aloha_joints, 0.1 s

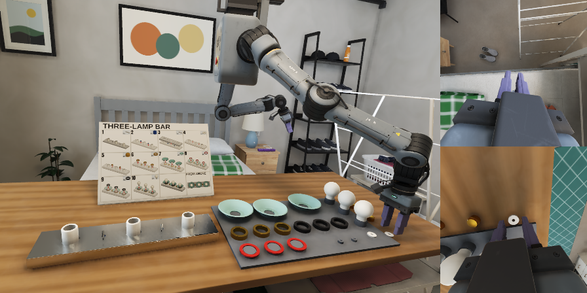R joints 36 43 -16 31 -67 -41 34, 469 -584 33, 0 0 -100, 18 -98 0, 36. L joints -14 10 2 124 -8 -82 6, 437 301 172, 48 13 -87, -4 -98 -17, 14. Torso joints 680. Base. Camera -183 -1237 446, 11 96 -26, 99 -9 8
[-0.244, 0.167, 0.036, 2.166, -0.142, -1.428, 0.108, 0.15, 0.632, 0.745, -0.284, 0.542, -1.169, -0.723, 0.592, 0.38, 0.680, 0.000, 0.000, 0.000]

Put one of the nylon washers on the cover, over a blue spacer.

[-0.245, 0.167, 0.037, 2.166, -0.143, -1.428, 0.107, 0.15, 0.637, 0.737, -0.290, 0.521, -1.149, -0.717, 0.572, 0.38, 0.680, 0.000, 0.000, 0.000]
